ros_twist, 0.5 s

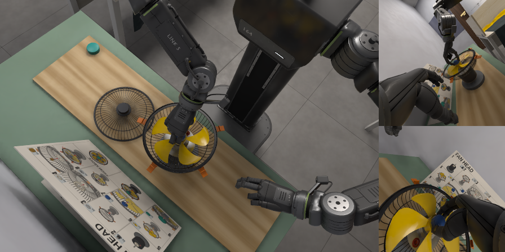R 468 -7 172, -1 0 -100, 98 18 -1, 22, tips 15 22 104, 19 56 106, 5 56 105, -8 36 47, -18 35 42. L 468 237 212, 14 -36 -92, -32 86 -39, 70, tips 13 2 105, 20 -80 105, 5 -80 106, -8 -34 55, -18 -33 50. Base. Camera 721 147 947, -35 -18 -92, -66 74 10

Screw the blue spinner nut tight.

right_twist: {linear: {x: 0.000, y: 0.000, z: 0.001}, angular: {x: 0.00, y: 0.00, z: 0.00}}
right_gripper: {position: 0.028}
right_thumb: {thumb_x: -0.011, thumb_y: -0.053, thumb_z: 0.017}
right_index: {index_x: 0.004, index_y: 0.035, index_z: 0.009}
right_middle: {middle_x: 0.000, middle_y: 0.027, middle_z: 0.008}
right_ring: {ring_x: 0.000, ring_y: 0.000, ring_z: 0.000}
right_little: {little_x: 0.000, little_y: 0.000, little_z: 0.000}
left_twist: {linear: {x: 0.000, y: -0.001, z: 0.000}, angular: {x: 0.00, y: 0.00, z: 0.00}}
left_gripper: {position: 0.069}
left_thumb: {thumb_x: 0.000, thumb_y: 0.000, thumb_z: 0.000}
left_index: {index_x: 0.000, index_y: 0.000, index_z: 0.000}
left_middle: {middle_x: 0.000, middle_y: 0.000, middle_z: 0.000}
left_ring: {ring_x: 0.000, ring_y: 0.000, ring_z: 0.000}
left_little: {little_x: 0.000, little_y: 0.000, little_z: 0.000}
cmd_vel: {linear: {x: 0.000, y: 0.000}, angular: {z: 0.000}}
